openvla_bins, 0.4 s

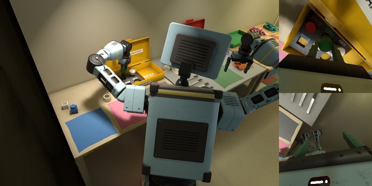R 595 -140 1137, -4 74 67, 99 10 -5, 110. L -121 -183 1444, -11 72 69, 47 -57 67, 43. Base. Camera 1742, 4 -75 -67

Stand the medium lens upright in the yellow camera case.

128 128 128 128 128 128 255 127 131 130 128 128 128 76 128 128 128
